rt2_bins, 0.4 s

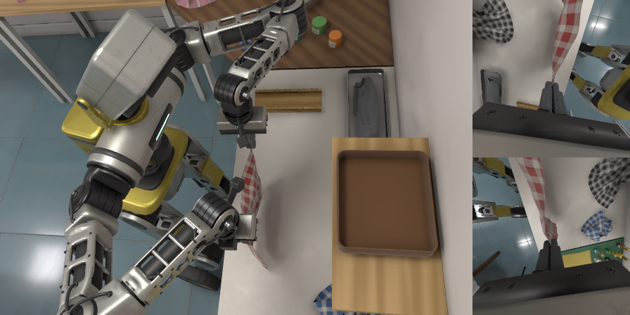R 349 -166 294, 4 8 -100, 97 25 6, 2. L 290 72 295, 8 -5 -100, -97 -24 -6, 2. Base. Camera 592 -376 1222, -30 38 -88, 92 34 -17

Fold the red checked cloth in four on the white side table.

0 159 134 126 131 117 127 255 158 136 126 130 116 128 254 128 128 128
